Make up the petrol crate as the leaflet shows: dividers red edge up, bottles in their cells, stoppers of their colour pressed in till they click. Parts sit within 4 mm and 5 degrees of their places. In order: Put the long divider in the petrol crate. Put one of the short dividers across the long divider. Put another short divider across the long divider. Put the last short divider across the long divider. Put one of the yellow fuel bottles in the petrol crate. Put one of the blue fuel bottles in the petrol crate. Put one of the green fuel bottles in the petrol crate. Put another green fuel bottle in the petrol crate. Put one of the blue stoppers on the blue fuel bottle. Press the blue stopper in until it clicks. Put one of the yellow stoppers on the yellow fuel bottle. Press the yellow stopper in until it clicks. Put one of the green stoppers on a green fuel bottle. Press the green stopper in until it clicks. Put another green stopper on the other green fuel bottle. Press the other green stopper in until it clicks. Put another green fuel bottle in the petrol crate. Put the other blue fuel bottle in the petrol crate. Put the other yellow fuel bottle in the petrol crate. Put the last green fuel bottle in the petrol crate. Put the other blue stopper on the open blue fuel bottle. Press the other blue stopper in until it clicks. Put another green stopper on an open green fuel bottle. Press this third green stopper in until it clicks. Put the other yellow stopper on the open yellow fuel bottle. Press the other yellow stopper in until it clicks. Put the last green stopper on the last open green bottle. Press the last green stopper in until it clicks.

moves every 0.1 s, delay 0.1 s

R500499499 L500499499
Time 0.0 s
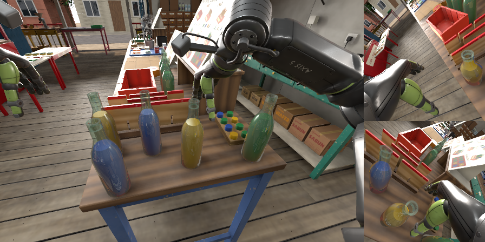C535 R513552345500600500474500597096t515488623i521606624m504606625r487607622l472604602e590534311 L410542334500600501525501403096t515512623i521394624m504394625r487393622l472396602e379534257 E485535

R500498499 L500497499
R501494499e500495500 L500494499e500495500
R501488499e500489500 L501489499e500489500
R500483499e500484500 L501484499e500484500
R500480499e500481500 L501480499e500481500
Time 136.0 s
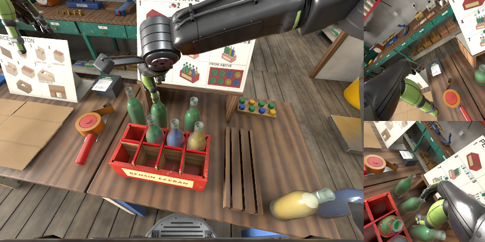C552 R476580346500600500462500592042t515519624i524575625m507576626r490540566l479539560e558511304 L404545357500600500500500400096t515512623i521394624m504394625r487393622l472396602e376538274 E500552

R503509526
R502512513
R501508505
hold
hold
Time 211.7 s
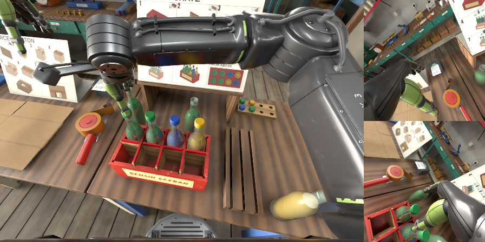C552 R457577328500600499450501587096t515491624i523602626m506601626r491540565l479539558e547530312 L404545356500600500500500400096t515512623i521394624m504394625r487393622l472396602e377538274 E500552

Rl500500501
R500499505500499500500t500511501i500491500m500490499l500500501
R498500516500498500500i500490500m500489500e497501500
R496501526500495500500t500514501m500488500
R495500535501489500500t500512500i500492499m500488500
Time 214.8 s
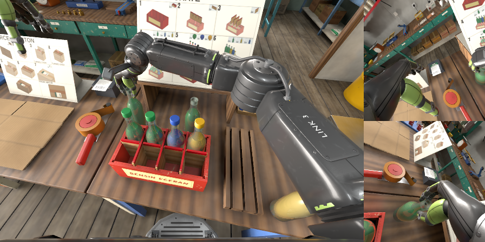C552 R450598361500600500421500561021t515529624i524565626m506566625r490540566l479539560e539551313 L404545356500600500500500400096t515512623i521394624m504394625r487393622l472396602e377538274 E500552

Rt502525491i498487496m499486495
Rt502520493i498489496m499489495r500500497l501501497
Ri498489496m499488495r500500497l501500497
Rm500489496
Rt502520493i499489497r500500497l500500498
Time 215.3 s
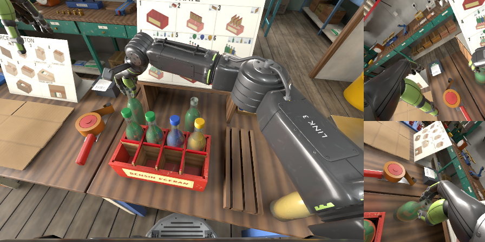C552 R450598361500600500421500561019t515530624i524564625m506564625r490540561l480539555e539551313 L404545356500600500500500400096t515512623i521394624m504394625r487393622l472396602e377538274 E500552

R502497498
Rr500501497l500500498
hold
Rl500501498
Rr499501498
hold
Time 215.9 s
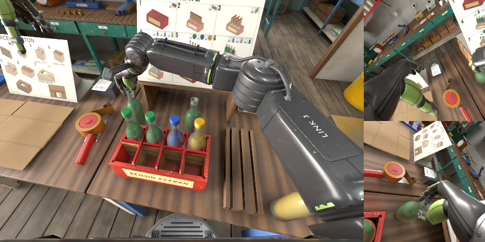C552 R450598361500600500421500561019t515530624i524564625m506564625r490541557l479541552e539551313 L404545356500600500500500400096t515512623i521394624m504394625r487393622l472396602e377538274 E500552

R501495498
R501491498r500502499l500501499
R501483498500499501500t502522492i498489496m500488495
R501474498500498501500t502524491i498488495m499487494
R501463498500496500500
R500456496500494500500i498488496
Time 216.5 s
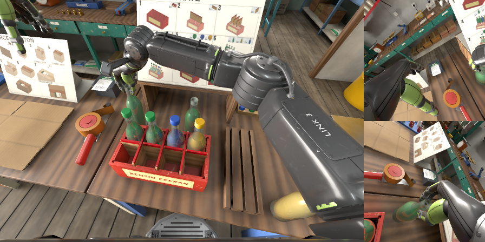C552 R450591360500600500419500559018t515530624i524563625m506564625r490543556l478542551e539547313 L404545356500600500500500400096t515512623i521394624m504394625r487393622l472396602e377538273 E500552

R498451493500492500500e490472495
R496449490500490500500e487469493
R492449484500488500500e485469490
R488454477500488500500e483472489
R484459472500488500500e481474487
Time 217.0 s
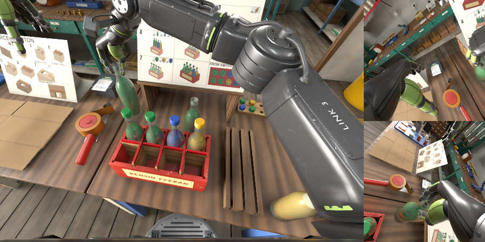C552 R447566355500600500410500544018t515531624i525563625m505564625r490543556l478542551e534531309 L404545356500600500500500400096t515512623i521394624m504394625r487393622l472396602e377538273 E500552

R480466466500488501500e481478487
R479471461500488501500e484480487
R481476457500488500500e487484488
R487479455500488500500e493483490
R495482456500488500500e501483492
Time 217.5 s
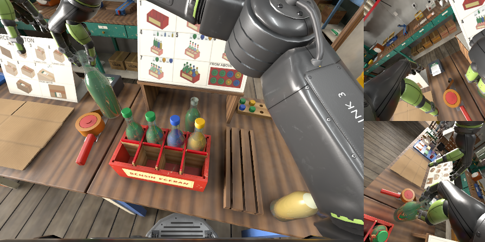C552 R436551336500600500402500521018t515531624i525563625m505564625r490543556l478542551e529520303 L404545356500600500500500400096t515512623i521394624m504394625r487393622l472396602e377538274 E500552

R506484460500488501500e511486497
R517487463499489501500e521486500
R526492468499489500500e527488502
R531498473500489500500e530495505
R531507480500491500500e529504508
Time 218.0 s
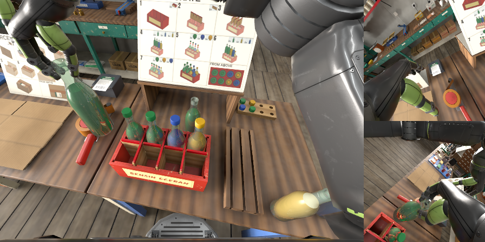C552 R442547316500600500400500499018t515531624i525563625m505564625r490543556l478542551e542513304 L405545356500600500500500400096t515512623i521394624m504394625r487393622l472396602e377538274 E500552

R527514485499493500500e525514510
R521518489499494500500e519517510
R515519493499495500500e513515508
R508515495
R504511497500499500500
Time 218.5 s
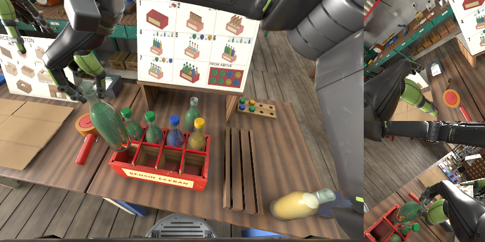C552 R453556310500600499401499488018t515531624i525563625m505564625r490543556l478542551e552519308 L404545356500600500500500400096t515512623i521394624m504394625r487393622l472396602e376538274 E500552

R502506498
hold
hold
R502497499
hold
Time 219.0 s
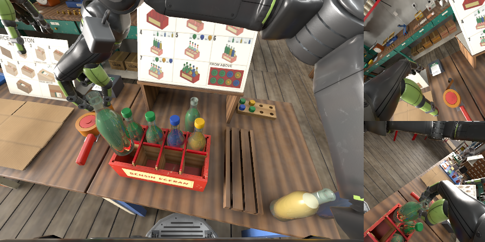C552 R453559310500600499401500487018t515531624i525563625m505564625r490543556l478542551e553520309 L404545356500600500500500400096t515512623i521394624m504394625r487393622l472396602e377538274 E500552

hold
hold
hold
R501498498
Ri497487496m501487495
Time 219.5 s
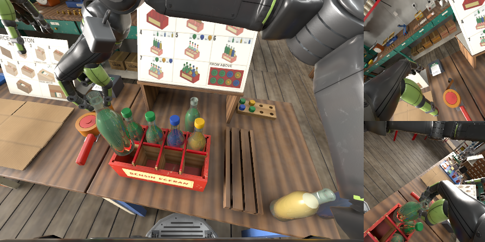C552 R453559310500600499401500487018t515531624i525563625m505564625r490543556l478542551e553520309 L404545356500600500500500400096t515512623i521394624m504394625r487393622l472396602e377538274 E500552

hold
hold
R502498499
R502500498
R501501498
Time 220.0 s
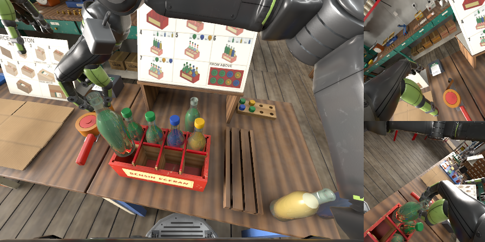C552 R453560310500600499401500487018t515530624i524563625m507564626r490543556l478542551e553521309 L404545356500600500500500400096t515512623i521394624m504394625r487393622l472396602e377538274 E500552

R501502498
R501502497
R502502497
R502501498
R501502498
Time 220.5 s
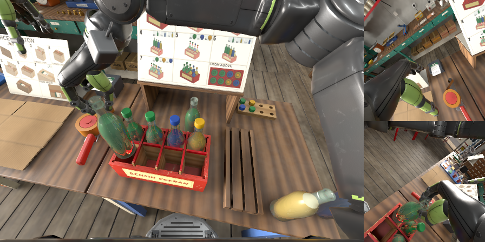C552 R453563309500600499401500487018t515530624i524563625m507564626r490543556l478542551e553522309 L404545356500600500500500400096t515512623i521394624m504394625r487393622l472396602e377538274 E500552

R501502498
R501502498
R502503499
R502503499
R502503499
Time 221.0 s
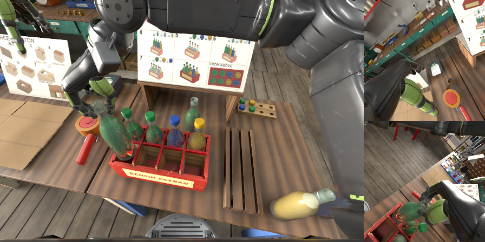C552 R453566309500600499401500487018t515530624i524563625m507564626r490543556l478542551e553523310 L404545356500600500500500400096t515512623i521394624m504394625r487393622l472396602e377538274 E500552

R501502498
R501502498
R501502498
R501503499e498500500
R501503499
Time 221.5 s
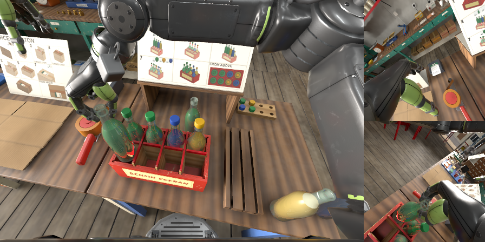C552 R453569309500600499401500487018t515530624i524563625m507564626r490543556l478542551e553524310 L404545356500600500500500400096t515512623i521394624m504394625r487393622l472396602e377538274 E500552

R502501498
hold
hold
hold
hold
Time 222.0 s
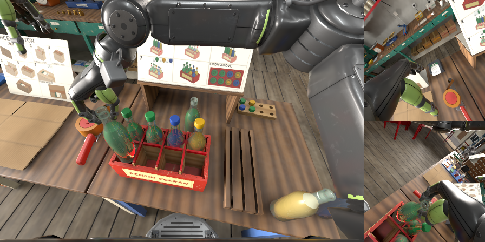C552 R453570309500600499401500487018t515530624i524563625m507564626r490543556l478542551e554524310 L404545356500600500500500400096t515512623i521394624m504394625r487393622l472396602e377538274 E500552

R501507499
R501519499
R502529499
R502533499500500501500e500515504
R503533499e500516504
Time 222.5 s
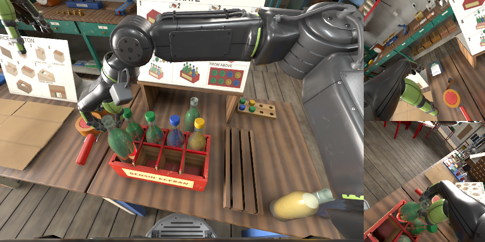C552 R454583309499600499401499487018t515530624i524563625m507564626r490543556l478542551e554530312 L404545356500600500500500400096t515512623i521394624m504394625r487393622l472396602e377538274 E500552

R502529499500500501500e499516504
R502521498e499513503
R502514498e498510502
R501509498e498506501
R501509498t502518494i498491497m499490496e498505501
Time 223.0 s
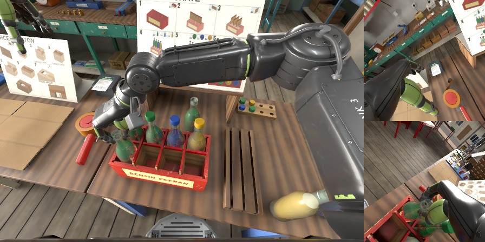C552 R454595309499600499401499487018t515530624i524563625m507564626r490543556l478542551e554536313 L404545356500600500500500400096t515512623i521394624m504394625r487393622l472396602e376538274 E500552

R501505499t501506498i499497499m500496498e498502500
Rt500499500i500501500m500501500e499501500
Rt500497500i500504500m500504500
Rt500496500i500505500m500506500
Rt500491500i500510500m500510500r500498504l500499504
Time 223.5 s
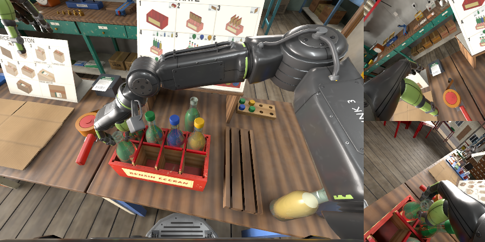C552 R454596310498600499401498487026t515527624i524567625m507568625r490543556l478542551e553537314 L404545356500600500500500400096t515512623i521394624m504394625r487393622l472396602e376538274 E500552

Rt500493500i500507500m500506500l500499503
Rt500496500r500498507l501498506
Rr500500504l500499503
Rr500500504l500500503
Rl500500502
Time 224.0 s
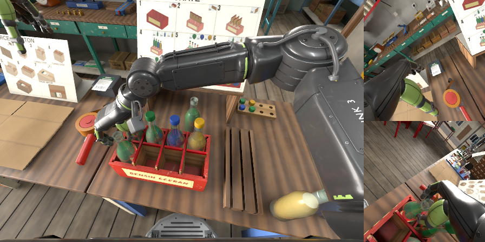C552 R454596309499600499401498487039t515520624i524573625m507574625r490541564l478540557e554537314 L404545356500600500500500400096t515512623i521394624m504394625r487393622l472396602e376538274 E500552

Rr500500502
Rr500500502
R501497498l501500501
R501486498r500499501
R502475499t500498500i500502500m500502500
R507471499
R514472499500501500500
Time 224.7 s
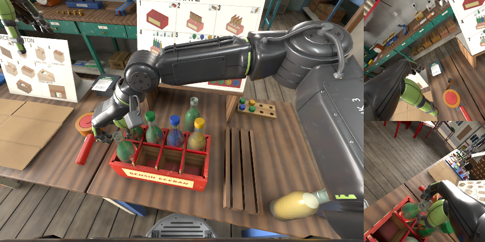C552 R454590309499600499401499487040t515519624i524575625m507575626r490540566l479540559e555533313 L404545356500600500500500400096t515512623i521394624m504394625r487393622l472396602e377538274 E500552

R528478500500503500500e526486495
R542484500500505500500e540488493
R551491500500506500500e549492490
R553495499500507500500e550496487
R553498498500507500500e550498483
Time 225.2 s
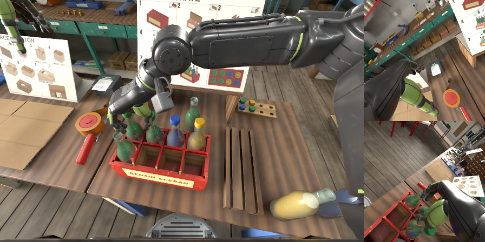C552 R474581310498600500400498495042t515518624i524575625m507576626r490540566l479540559e578528308 L404545356500600500500500400096t515512623i521394624m504394625r487393622l472396602e376538274 E500552

R553498497499507499500
R553498495499507499500
R553499493500508499500
R554499490500508499500e547505466
R553499488500507499500e545507462
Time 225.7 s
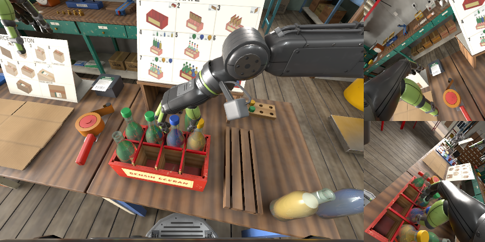C552 R503580308498600500401498510042t515518624i524575625m507576626r490540566l479540559e605529292 L404545356500600500500500400096t515512623i521394624m504394625r487393622l472396602e376538274 E500552

R552498488500507500500e543511457
R552499487499507499500e541514453
R552499486499507499500e536516449
R552499485500507499500
R551499484500507499500
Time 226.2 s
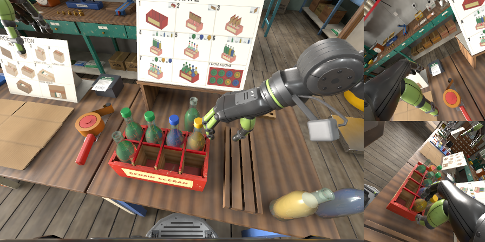C552 R531580301498600500403498524042t515518624i524575625m507576626r490540566l479540559e627538265 L404545357500600500500500400096t515512623i521394624m504394625r487393622l472396602e376538274 E500552

R552499484499507499500
R552498484499507499500
R551498484499507499500
R551499483499508499500
R551499483500508499500e495528448
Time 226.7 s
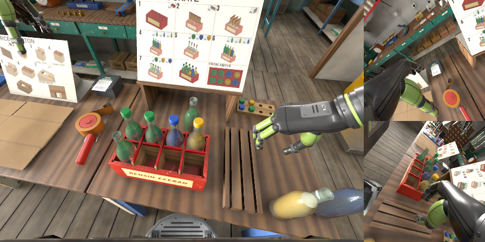C552 R558580293498600500407498537042t515518624i524575625m507576626r490540566l479540559e633553231 L404545357500600500500500400096t515512623i521394624m504394625r487393622l472396602e376538275 E500552

R552498483500507499500
R551499483499507499500
R552500482499507499500
R551500483499507499500e487517470
R552501483499507499500e488516476
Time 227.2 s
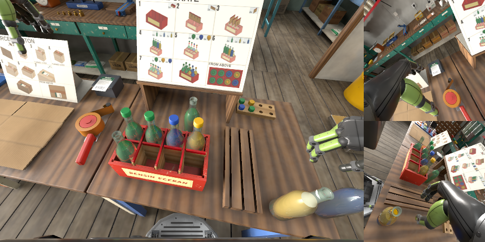C552 R586580284498600500413498550042t515518624i524575625m507576626r490540566l479540559e627566208 L404545357500600500500500400096t515512623i521394624m504394625r487393622l472396602e376538275 E500552

R551502483499507498500e489512479
R550504483499507498500e490509482
R546506485500506499500e491506485
R535509488500504499500e494503491
R523510492e496502494
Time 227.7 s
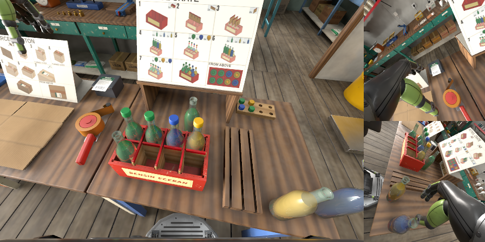C552 R611582275499600501420499560042t515518624i524575625m507576626r490540566l479540559e621571199 L404545357500600500500500400096t515512623i521394624m504394625r487393622l472396602e376538275 E500552

R512506496e498502497
hold
hold
R499499500
hold
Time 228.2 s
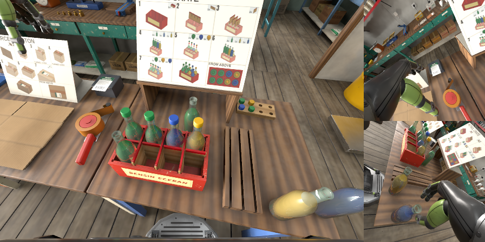C552 R616585274500600500421500561042t515518624i524575625m507576626r490540566l479540559e620571198 L404545357500600500500500400096t515512623i521394624m504394625r487393622l472396602e376538275 E500552

hold
R499499500
R499499501
hold
R499500500
hold
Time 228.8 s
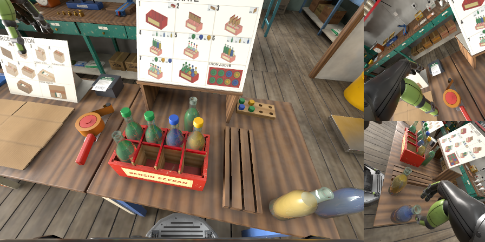C552 R615585274500600500421500561042t515518624i524575625m507576626r490540566l479540559e621571198 L404545357500600500500500400096t515512623i521394624m504394625r487393622l472396602e376538275 E500552

hold
R501507499
R503516499499501500500t500504500i500495500m500495500
R502522499t500506500i499497500m500497499
R501523499t500504500i500496500m500495500
R500520499t500504500i500495500m500495500
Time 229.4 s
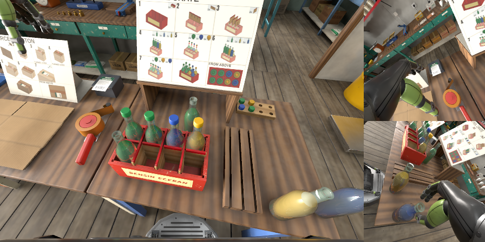C552 R616593274500600499421500561035t515522624i524572625m507572625r490540566l479540559e619572196 L404545357500600500500500400096t515512623i521394624m504394625r487393622l472396602e376538275 E500552

R500515499t500503500e496506497
R500508500i500495500m500495500
Rt500503500i500495500m500495500
Rt500503500i500495500m500495500
Rt500503500i500499500m500499500
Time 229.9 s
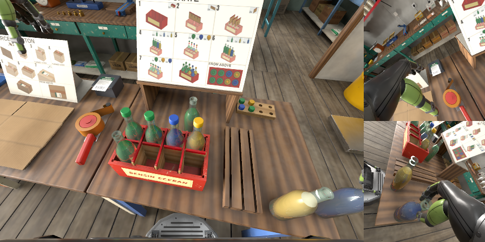C552 R617598274500600499421500561024t515526624i524565625m507565626r490540566l479540559e618574195 L404545357500600500500500400096t515512623i521394624m504394625r487393622l472396602e376538275 E500552

R500499499t500499500i500499500m500499500
Rt500509498i499495499m499495498r500500499
Rt501518495i498490497m499489496r500500497l500500497
Rt502525491i498487495m499487494
Rt503523492i498488496r500500497
Rt503524492i498487496m500487495r500500497l501501498
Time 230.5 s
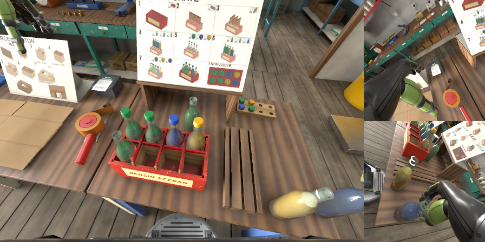C552 R616598274500600499421500561019t515529624i524563625m506563625r490540563l479540556e618574195 L404545357500600500500500400096t515512623i521394624m504394625r487393622l472396602e376538275 E500552

Rl501501498
R500496499r500500497l500501498
R499492500r500500497l500500498
R497487503500499500500
R494481507500498500500r500501498l500501498
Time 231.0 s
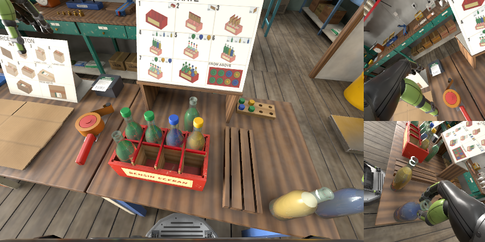C552 R616597274500600499421500561019t516529624i524563625m507563626r490540559l479541553e618573196 L404545357500600500500500400096t515512623i521394624m504394625r487393622l472396602e375538275 E500552

R489477513501497501500
R484473519501495500500
R479473526500493500500t501524491r499501499l500500499e518488529
R474474531500492500500e519486536
R470477533500490500500
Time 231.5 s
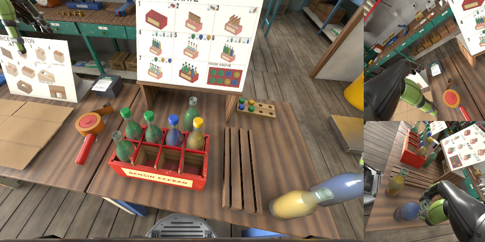C552 R608585285500600499416500554019t516529624i524563625m507563626r490541557l478542551e627566209 L404545357500600500500500400096t515512623i521394624m504394625r487393622l472396602e375538275 E500552

R466478532500489500500m499487494r500501499
R463479528501489501500
R460478524501489501500
R457477519501489500500
R455477514501490500500
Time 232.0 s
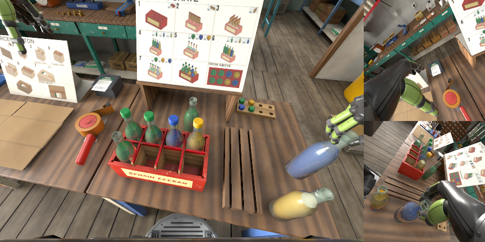C552 R589575300500600499406500535019t515529624i524563625m506563626r490542556l478542551e633553231 L404545357500600500500500400096t515512623i521394624m504394625r487393622l472396602e375538274 E500552

R453478509501490501500
R453478505500489501500
R452477502500489500500
R452477500501489500500
R452478498501489501500e489474535
